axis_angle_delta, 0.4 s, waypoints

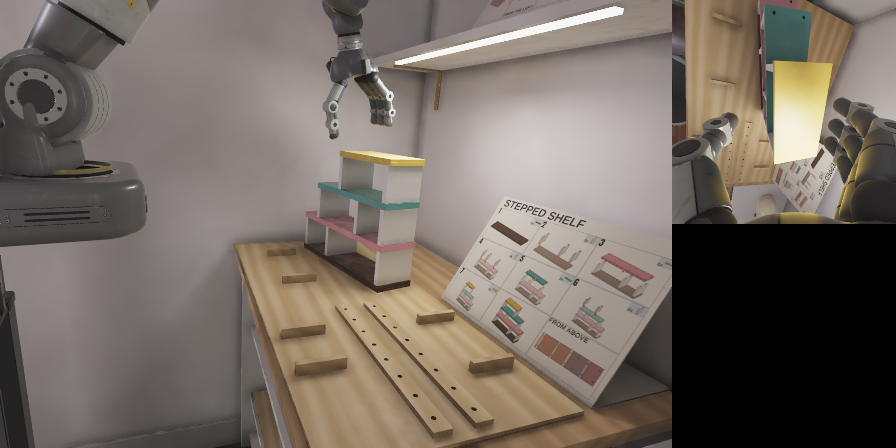R 679 182 418, 26 7 -96, 96 4 26, 122, tips 0 -73 176, 30 72 178, 0 71 178, -30 71 178. Base. Camera 122 -715 419, 48 84 -25, 88 -48 6

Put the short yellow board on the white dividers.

done
